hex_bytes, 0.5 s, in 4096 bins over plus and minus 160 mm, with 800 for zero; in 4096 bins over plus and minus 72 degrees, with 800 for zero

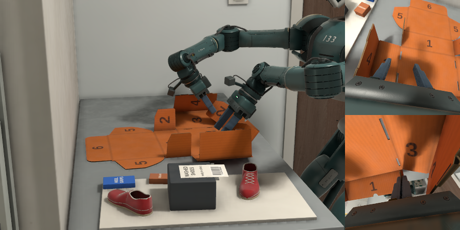R 133 533 1785, 54 84 6, -15 3 99, 2. L 143 521 1536, -62 78 -8, -13 0 99, 60. Base. Camera 600, 0 30 96, 100 1 0

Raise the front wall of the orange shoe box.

9DE8008E98018327FEF8084A7DF93D8058037EA745800800800
